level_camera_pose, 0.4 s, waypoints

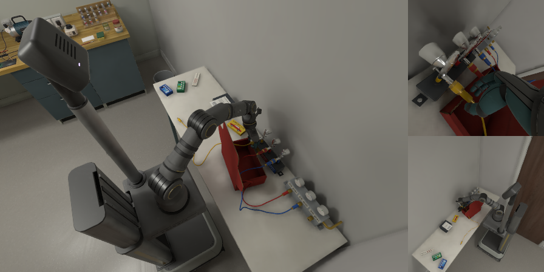R 197 933 611, -9 98 18, 38 20 -90, 25, tips 12 21 104, 20 58 105, 6 58 105. Base. Camera 1042, -5 82 58, 100 6 0
R549733403491598518538520410025t500500500i500500500m500500500 B500500500

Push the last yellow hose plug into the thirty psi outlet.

R539723410489598515554518418026m500501499
